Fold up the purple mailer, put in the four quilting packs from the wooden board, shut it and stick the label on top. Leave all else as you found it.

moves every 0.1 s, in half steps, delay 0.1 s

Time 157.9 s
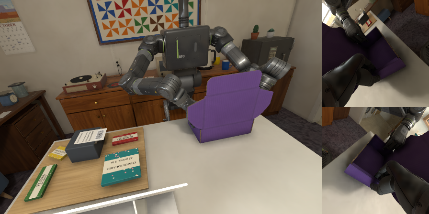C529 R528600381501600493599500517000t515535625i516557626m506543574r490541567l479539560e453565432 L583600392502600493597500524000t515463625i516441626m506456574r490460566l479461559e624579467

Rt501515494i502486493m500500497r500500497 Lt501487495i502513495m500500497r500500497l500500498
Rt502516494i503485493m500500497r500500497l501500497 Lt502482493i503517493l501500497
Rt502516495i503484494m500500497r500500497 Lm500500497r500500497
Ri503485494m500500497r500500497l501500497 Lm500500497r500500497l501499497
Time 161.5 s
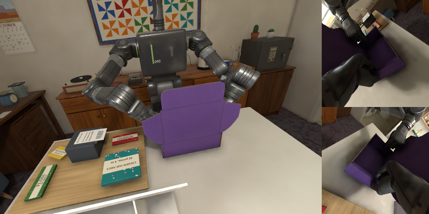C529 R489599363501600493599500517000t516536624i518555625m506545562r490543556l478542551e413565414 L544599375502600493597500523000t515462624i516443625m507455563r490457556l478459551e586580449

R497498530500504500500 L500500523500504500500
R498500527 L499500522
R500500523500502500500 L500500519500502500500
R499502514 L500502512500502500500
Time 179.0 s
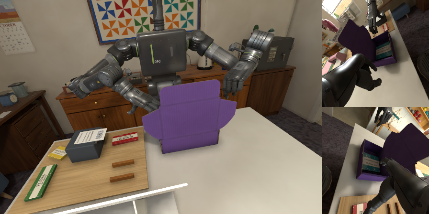C529 R471586382504600502595497469096t515465607i521628608m504629610r487629606l470623586e386561430 L566574394500600500586500550013t515473625i515433625m506457574r490460566l479461560e608571462

R392500465503530498500
R393500462502530499500e446466549
R395502461502532499500
R394502459502532499500
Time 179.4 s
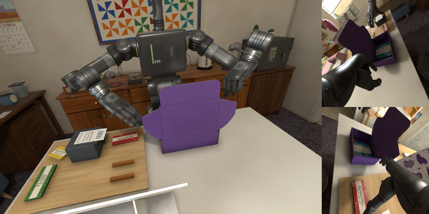C529 R452586375506600503588496452096t515465607i521628608m504629610r487629606l470623586e377556438 L566574394500600500586500550013t515473625i515433625m506457574r490460566l479461560e608572462

R395504458502532499500
R395504454502532499500
R397506453503532498500
R400506451503532498500
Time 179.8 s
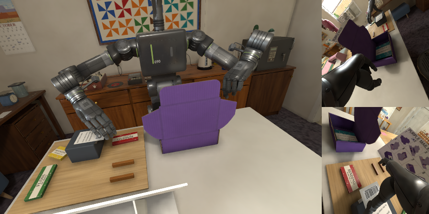C529 R428587364509600503573496431096t515465607i521628608m504629610r487629606l470623586e370550446 L566574395500600500586500550013t515473625i515433625m506457574r490460566l479461560e608572462

R400508451502532499500
R403510448502530499500
R404510446502532499500
R407510442502532499500
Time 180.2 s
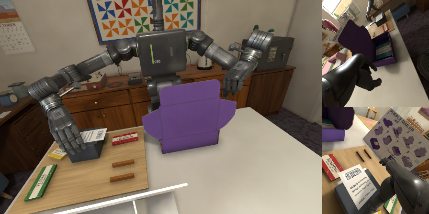C529 R410589355511599503558496419096t515465607i521628608m504629610r487629606l470623586e369550447 L566574394500600500586500550013t515473625i515433625m506457574r490460566l479461560e608572462

R407512439502532499500
R411516437502532499500
R420520434500530500500
R435522432500528500500
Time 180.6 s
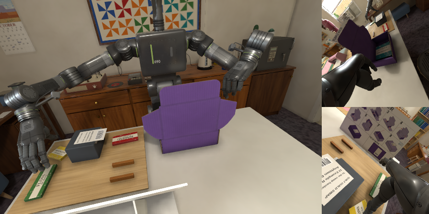C529 R389593341514599502536497407096t515465607i521628608m504629610r487629606l470623586e375553438 L566574394500600500586500550013t515473625i515433625m506457574r490460566l479461560e608572462

R463524436501524502500
R490524445501520502500
R504514467499512503500
hold
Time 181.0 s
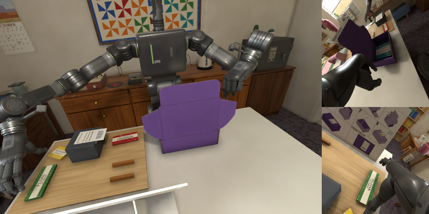C529 R384598330515599502523498403096t515465607i521628608m504629610r487629606l470623586e383554429 L566574394500600500586500550013t515473625i515433625m506457574r490460566l479461560e608572462

hold
hold
hold
hold
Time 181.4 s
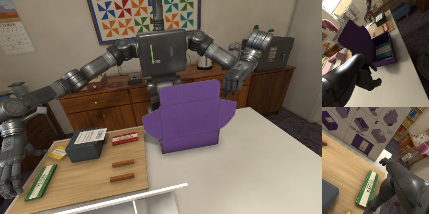C529 R384598330514599501522498403096t515465607i521628608m504629610r487629606l470623586e384554428 L566574395500600500586500550013t515473625i515433625m506457574r490460566l479461560e608572462

hold
R505496501
hold
R505496501
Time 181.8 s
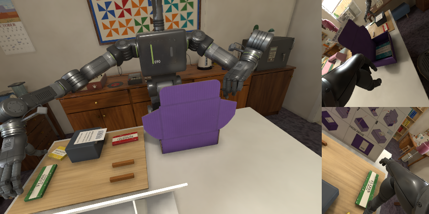C529 R385598329514599501522498403096t515465607i521628608m504629610r487629606l470623586e384554428 L566574394500600500586500550013t515473625i515433625m506457574r490460566l479461560e608572462

R504496502
hold
hold
R503510505499500505500t500499500l500500499e494500509
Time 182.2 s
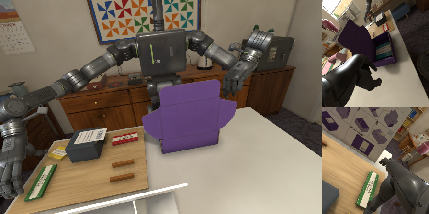C529 R385598329514599501522498403096t515465607i521628608m504629610r487629606l470623586e384554428 L566574394500600500587500550013t515473625i515433625m506457574r490460566l479461560e608572462

R504524507497500514500t500502502i500499501m500499501
R507534508495498519500t500500501i500500501m499500500
R509532506495498519500
R506530506
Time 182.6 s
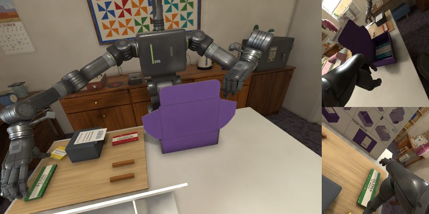C529 R385605330503600498523498403096t515466608i521628609m504628610r487629606l471621588e382556431 L566574394500600500587500550013t515473625i515433625m506457574r490460566l479461560e608572462

R502528503499500505500
R501526502
R501520502
R502510503
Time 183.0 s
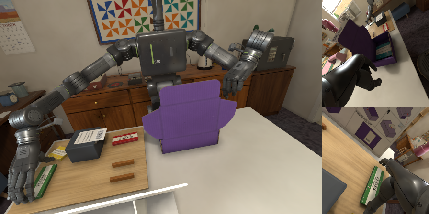C529 R385610330500600498523498403096t515465608i521628609m503629610r487629606l471621588e383558431 L566574394500600500586500550013t515473625i515433625m506457574r490460566l479461560e608571462

R502502503
hold
Rt500503503i500495504m501497503r500497503l501496504
Rt500509507i500489508m501492507r500491507l501492508
Rt500512508i500486510m500488509r500487510l501488510
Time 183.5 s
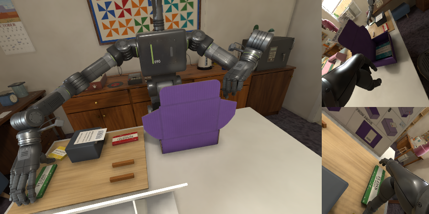C529 R385611330500600498523498403096t515467610i521625612m504627611r487628608l472618592e383558432 L566574394500600500587500550013t515473625i515433625m506457574r490460566l479461560e608571462

Rt501510507i500487509m500487509r500487509l500489509
Rt501504503i500491506m500488508r500488508l500490507
Rt500496498i500495502m500500499r500499501l500499500
Rt499502499i500494501m500501497r500498500
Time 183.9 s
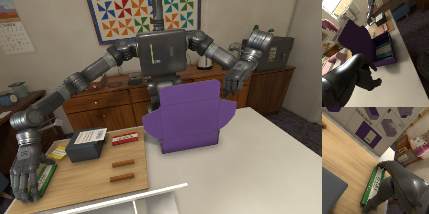C529 R386610330501600497523497403096t516473615i521615620m504614622r487613619l472604602e383558432 L566574395500600500586500550013t515473625i515433625m506457574r490460566l479461560e608571462

Rt499510504i500494501m500499498r500496501
Rt500506503i500498500m500499500r500498501
Rt499503501i500496501
Ri500494502r501497501
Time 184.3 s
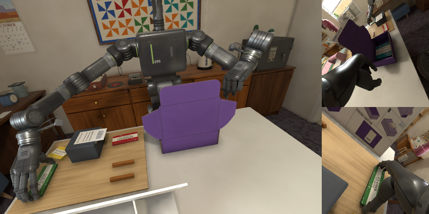C529 R385611330500600498523498403096t516476616i521615619m504616619r487615618l473604602e383558431 L566574394500600500587500550013t515473625i515433625m506457574r490460566l479461560e608571462

Rt497503501i500493503m500498501r501495502
Rt497504502i500493503
hold
R501488502t498505502i500491504m500496501
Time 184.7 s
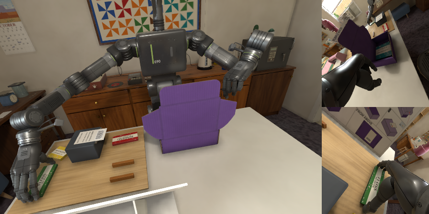C529 R386610330500600498523498403096t515476617i521615619m504616619r488615618l473604602e383558431 L566574394500600500587500550013t515473625i515433625m506457574r490460566l479461560e608571462

R501464502499498498500t498506502r500494502
R509436506497492499500
R521416515497482499500
R537410527500476500500
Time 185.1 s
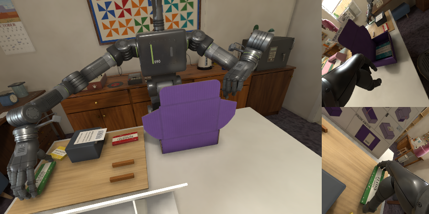C529 R387603331501600498527498404096t516476617i521615619m504616619r487615618l473604602e380555433 L566574394500600500587500550013t515473625i515433625m506457574r490460566l479461560e608571462

R556420539500472500500t496506501i500491503
R573436547500470500500
R581450554502470499500e478482522
R587462555502470499500
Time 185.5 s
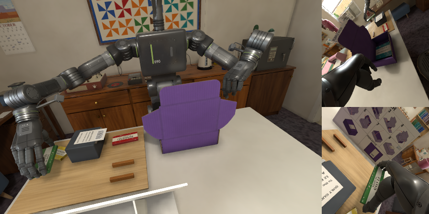C529 R398588338501600497545497411096t516478617i521616619m504616619r487615617l473604602e376551437 L566574394500600500586500550013t515473625i515433625m506457574r490460566l479461560e608571462

R591468557502470499500t496503501i500490504m501495501r501493502
R592478559502472499500
R592482556500472500500
R592486556500470500500
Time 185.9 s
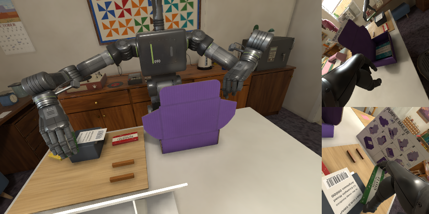C529 R416583350501600498562498422096t515476617i521615619m505615619r488614618l473605602e374550440 L566574394500600500586500550013t515473625i515433625m506457574r490460566l479461560e608571462

R594488555501470497500
R594490555501470497500
R597494556502470499500
R596498554500470500500
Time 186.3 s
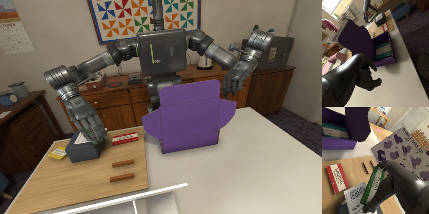C529 R432581359502600498575497434096t515476617i521615619m505615619r488614617l472605602e374551439 L566574394500600500587500550013t515473625i515433625m506457574r490460566l479461560e608571462

R594498551500472500500e519510477
R597500552500472500500
R597500552502472499500
R597502549502470499500
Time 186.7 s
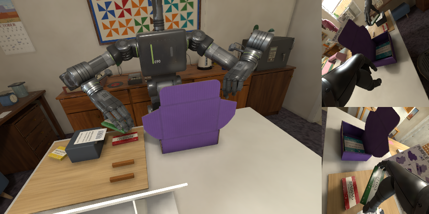C529 R454581371502600499588498453096t515476617i521615619m505615619r488614617l472605602e380555433 L566574394500600500587500550013t515473625i515433625m506457574r490460566l479461560e608572462

R596504547500470500500
R598506546499470498500t496503500i500492503m500496501
R599506543499472498500
R600508542500472500500
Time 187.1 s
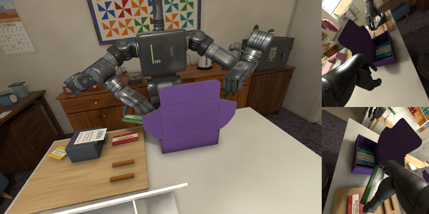C529 R474583380502600499596497473096t514476617i521615619m505615619r488614617l472605602e390559425 L566574394500600500587500550013t515473625i515433625m506457574r490460566l479461560e608572462

R600510538500470500500
R601510532500470500500
R604512526499472498500t498503501r500493503
R600512514499472498500
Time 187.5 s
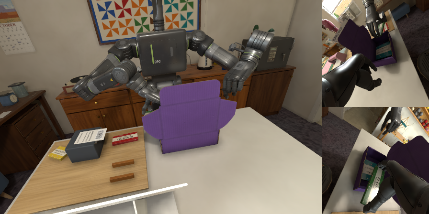C529 R492585386502600500600498491096t514477617i521615619m505615619r488614617l472605602e402563418 L566574394500600500586500550013t515473625i515433625m506457574r490460566l479461560e608572462

R594510497500474500500t500503501i500490504m500493503r500499500
R576508480500476500500t503511504i500490504m499495503r500501500l500498501
R551504465499480498500t503496499i500504499m499503500r500500501l500497502
R523502472t502504503i500501500m500500502r500497502
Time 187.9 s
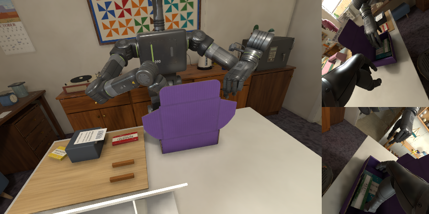C529 R511587385502600500600498509096t514482619i521604624m504609622r488610619l473604602e420564411 L566574394500600500586500550013t515473625i515433625m506457574r490460566l479461560e608572462

R504498488499496498500t500508504i500499501m500493503r500496502
Rt500506502i500499500m501500500l499502499
Rt500499499i500503499m500501500l499500500
Rt500501501i500499501m500498501r500497500l500499500
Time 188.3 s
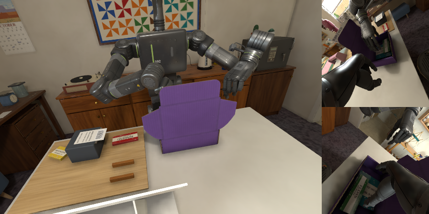C529 R515588382502600500599498515096t515488622i521605624m504608623r488606622l472603603e425563409 L566574395500600500587500550013t515473625i515433625m506457574r490460566l479461560e608572462

Rt500501501i500499501m500497502
Rt500503502i500496502m500497502l500501500
Rt500503501i500497501m500497501l500502499
Rt500503501m500496500l500501500
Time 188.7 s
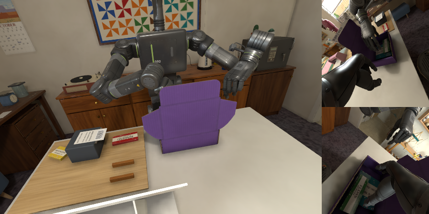C529 R515588382502600500599498514096t515488623i521603625m504606625r488603622l472602603e425563409 L566574394500600500586500550013t515473625i515433625m506457574r490460566l479461560e608572462

R495496503500502500500t500507501i500498500m500498500r500498500l500501499
R476490503500514500500t500511501i500493500m500494500r500492500l500497502
R455486499500528500500t500511500i500489500m500489500r500489500l501492504
R441488498500536500500t500504500i500496500m500489500r499496500l500491504
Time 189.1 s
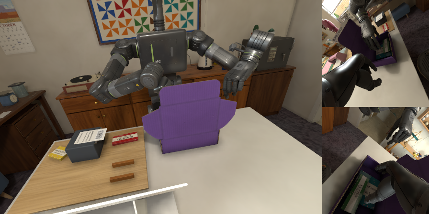C529 R512587382502600500600498508084t515499625i521597626m504599625r488597622l472600605e420563411 L566574394500600500586500550013t515473625i515433625m506457574r490460566l479461560e608572462

R436492499500538500500t500503500i500496500m500495500r499496500l500496502
R436494499500538500500t500504500i500498500m500501500r500497500l500497501
R436498499501538502500t500510500i500495500m499500500
R437500501501538502500t500501500i499500500m500499500
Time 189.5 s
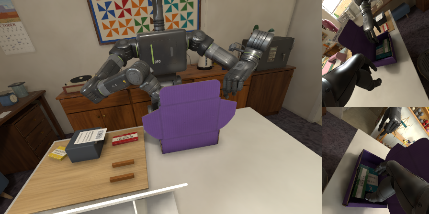C529 R501586381502600499599498485073t515503625i521591626m504592625r487592622l472594607e410563414 L566574395500600500587500550013t515473625i515433625m506457574r490460566l479461560e608572462

R437502501501538502500t500497500i500500499m500498500l500499501
R439502499500538500500i500501500l500498501
R438502498500538500500l500499500
R436504499500538500500l500501500
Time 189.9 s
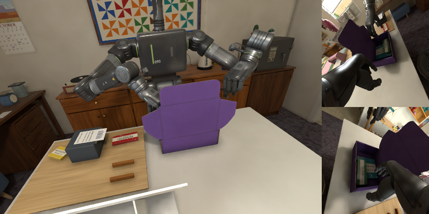C529 R487586381502600499590498456072t515504625i521591625m504591625r488591622l472591608e396563422 L566574394500600500586500550013t515473625i515433625m506457574r490460566l479461560e608572462

R437506501501538502500i500499500
R439506499501538502500
R439506499501538502500
R439508499500538500500
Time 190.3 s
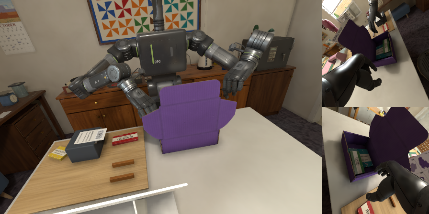C529 R474588380501600499575499433072t515504625i521590625m504591625r488591622l472593608e387562429 L566574394500600500586500550013t515473625i515433625m506457574r490460566l479461560e608572462

R439508499500538500500
R439510499501538502500
R441512498501536502500
R442516500501536502500
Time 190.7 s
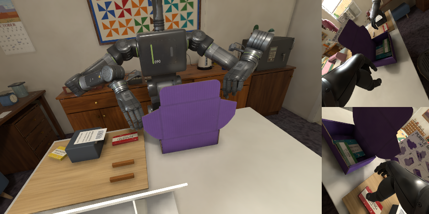C529 R463590380501600500557499418072t515504625i521590625m504591625r488591622l472593608e381561435 L566574394500600500587500550013t515473625i515433625m506457574r490460566l479461560e608572462

R443520499500538500500
R449526500500538500500
R458530500500534500500
R475522501501522502500
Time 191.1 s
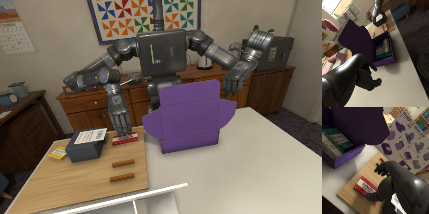C529 R452594379501600500533499406072t515504625i521590625m504591625r488591622l472593608e376559441 L566574394500600500587500550013t515473625i515433625m506457574r490460566l479461560e608572462

hold
hold
hold
hold
